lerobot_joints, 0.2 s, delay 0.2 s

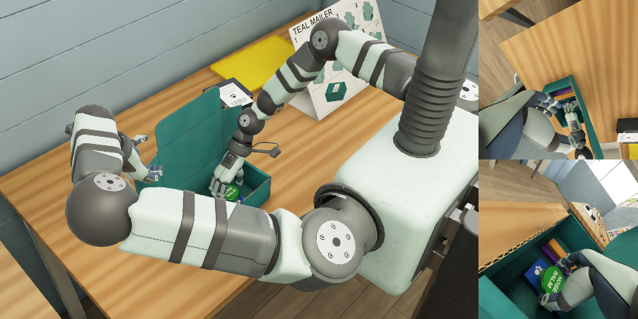R joints 99 7 20 80 -18 -22 -87, 484 -35 33, -2 0 -100, -1 100 1, 47, tips 12 8 104, 18 68 105, 4 68 105, -11 62 102. L joints 121 46 54 92 43 -41 92, 538 160 279, 33 -87 -36, 40 -21 89, 55, tips 12 -6 104, 18 -73 105, 3 -73 105, -10 -73 102. Torso joints 779. Base. Camera -121 587 1010, 48 -52 -70, -74 -68 0
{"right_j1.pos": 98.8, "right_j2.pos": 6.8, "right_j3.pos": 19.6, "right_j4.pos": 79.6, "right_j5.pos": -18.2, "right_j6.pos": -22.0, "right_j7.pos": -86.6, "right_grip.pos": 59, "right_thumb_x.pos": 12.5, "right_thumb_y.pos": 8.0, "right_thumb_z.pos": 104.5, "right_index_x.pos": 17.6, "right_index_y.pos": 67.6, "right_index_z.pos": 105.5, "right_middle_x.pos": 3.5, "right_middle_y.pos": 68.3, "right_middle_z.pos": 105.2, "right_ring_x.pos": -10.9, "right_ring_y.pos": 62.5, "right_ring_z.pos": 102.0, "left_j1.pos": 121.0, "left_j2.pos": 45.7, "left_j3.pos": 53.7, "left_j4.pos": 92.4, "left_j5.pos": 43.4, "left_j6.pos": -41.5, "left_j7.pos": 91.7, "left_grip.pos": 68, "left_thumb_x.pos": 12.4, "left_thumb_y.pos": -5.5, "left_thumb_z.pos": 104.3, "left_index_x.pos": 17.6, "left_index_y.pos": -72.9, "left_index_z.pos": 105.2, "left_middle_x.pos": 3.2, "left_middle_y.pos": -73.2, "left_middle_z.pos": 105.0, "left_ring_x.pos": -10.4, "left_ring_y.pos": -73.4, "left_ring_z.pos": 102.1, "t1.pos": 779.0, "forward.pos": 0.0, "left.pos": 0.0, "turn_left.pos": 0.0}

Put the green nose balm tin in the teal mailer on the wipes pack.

{"right_j1.pos": 98.9, "right_j2.pos": 6.8, "right_j3.pos": 19.6, "right_j4.pos": 79.8, "right_j5.pos": -18.2, "right_j6.pos": -21.9, "right_j7.pos": -86.6, "right_grip.pos": 41, "right_thumb_x.pos": 14.0, "right_thumb_y.pos": 27.0, "right_thumb_z.pos": 102.4, "right_index_x.pos": 16.8, "right_index_y.pos": 56.8, "right_index_z.pos": 104.2, "right_middle_x.pos": 3.3, "right_middle_y.pos": 61.5, "right_middle_z.pos": 103.9, "right_ring_x.pos": -10.8, "right_ring_y.pos": 61.1, "right_ring_z.pos": 101.8, "left_j1.pos": 115.5, "left_j2.pos": 44.1, "left_j3.pos": 59.8, "left_j4.pos": 84.9, "left_j5.pos": 44.5, "left_j6.pos": -49.0, "left_j7.pos": 109.5, "left_grip.pos": 68, "left_thumb_x.pos": 12.1, "left_thumb_y.pos": -5.5, "left_thumb_z.pos": 104.2, "left_index_x.pos": 17.3, "left_index_y.pos": -73.0, "left_index_z.pos": 105.1, "left_middle_x.pos": 3.2, "left_middle_y.pos": -73.4, "left_middle_z.pos": 105.0, "left_ring_x.pos": -10.3, "left_ring_y.pos": -73.2, "left_ring_z.pos": 102.1, "t1.pos": 779.1, "forward.pos": 0.0, "left.pos": -0.2, "turn_left.pos": 0.0}
